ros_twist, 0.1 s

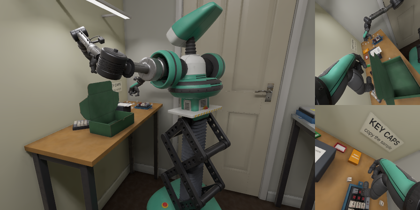R 601 51 99, 0 0 -100, 94 35 0, 16, tips 17 25 106, 17 69 108, 6 43 74, -10 40 66, -21 39 60. L 329 439 326, 1 0 -100, -64 77 -1, 16, tips 17 -25 107, 17 -69 108, 7 -43 74, -10 -40 66, -21 -39 60. Base. Camera -607 755 392, 75 -60 -26, -62 -78 0

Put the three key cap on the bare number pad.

right_twist: {linear: {x: -0.030, y: 0.045, z: -0.117}, angular: {x: 0.04, y: -0.02, z: -1.47}}
right_gripper: {position: 0.017}
right_thumb: {thumb_x: 0.000, thumb_y: 0.000, thumb_z: 0.000}
right_index: {index_x: 0.000, index_y: 0.000, index_z: 0.000}
right_middle: {middle_x: 0.000, middle_y: 0.000, middle_z: 0.000}
right_ring: {ring_x: 0.000, ring_y: 0.000, ring_z: 0.000}
right_little: {little_x: 0.000, little_y: 0.000, little_z: 0.000}
left_twist: {linear: {x: 0.000, y: 0.000, z: 0.000}, angular: {x: 0.00, y: 0.00, z: 0.00}}
left_gripper: {position: 0.016}
left_thumb: {thumb_x: 0.000, thumb_y: 0.000, thumb_z: 0.000}
left_index: {index_x: 0.000, index_y: 0.000, index_z: 0.000}
left_middle: {middle_x: 0.000, middle_y: 0.000, middle_z: 0.000}
left_ring: {ring_x: 0.000, ring_y: 0.000, ring_z: 0.000}
left_little: {little_x: 0.000, little_y: 0.000, little_z: 0.000}
cmd_vel: {linear: {x: 0.000, y: 0.000}, angular: {z: 0.00}}
